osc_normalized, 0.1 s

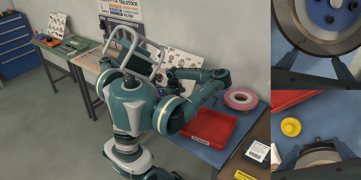R 353 13 103, 0 -1 -100, -100 -1 0, 81. L 350 213 106, -2 1 -100, -100 -2 2, 81. Base. Camera -524 -690 1007, 52 63 -57, 71 -70 -13

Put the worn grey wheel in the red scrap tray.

[0.000, 0.000, 0.000, 0.000, 0.000, 0.000, -0.45, 0.000, 0.000, 0.000, 0.000, 0.000, 0.000, -0.45, 0.000, 0.000, 0.000]
